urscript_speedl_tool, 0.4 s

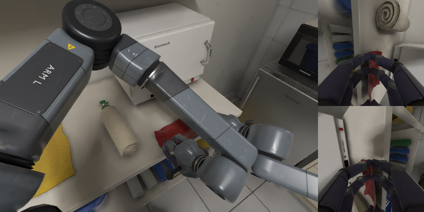R 199 555 402, -39 65 65, 33 76 -56, 0, tips 22 -5 176, 22 9 176, -22 11 177, -22 -8 177. L 45 559 306, -39 65 66, -33 -76 55, 0, tips 22 6 177, 22 -8 178, -22 -10 177, -22 8 178. Head 14 47. Camera 605, 0 73 68, 100 0 0

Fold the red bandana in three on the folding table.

speedl(in_tool([0.005, -0.139, -0.097, -0.54, 0.02, 0.01]), a=5) # right
rq_move(255) # right
set_thumb([0.000, 0.007, -0.005]) # right
set_index([0.000, -0.014, -0.007]) # right
set_middle([0.000, -0.012, -0.007]) # right
set_ring([0.000, 0.013, -0.007]) # right
speedl(in_tool([0.003, 0.147, -0.094, 0.55, -0.01, 0.00]), a=5) # left
rq_move(255) # left
set_thumb([0.000, -0.011, -0.005]) # left
set_index([0.000, 0.011, -0.009]) # left
set_middle([0.000, 0.012, -0.009]) # left
set_ring([0.000, -0.013, -0.008]) # left
set_head([0.00, 0.00])
